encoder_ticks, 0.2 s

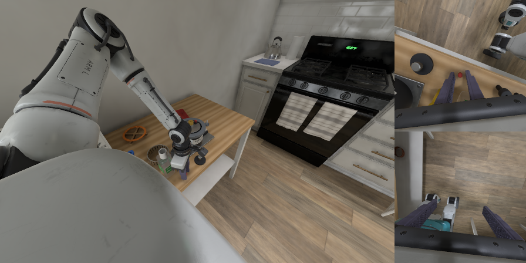R joints 139 52 -103 121 -51 97 -111, 313 -202 355, 0 0 -100, 0 -100 0, 128. L joints -53 131 9 126 79 -35 5, 319 325 13, 0 0 -100, -87 -50 0, 30. Torso joints 366. Base. Head 45 42. Camera 129 59 562, 53 52 -67, 71 -71 0
3629,2637,876,3428,1465,3153,780,128,1441,3542,2152,3481,2951,1646,2108,30,366,0,0,2048,2558,2525

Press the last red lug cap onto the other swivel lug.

3629,2637,876,3428,1465,3153,780,128,1439,3542,2154,3480,2949,1647,2110,0,366,0,0,2048,2558,2525
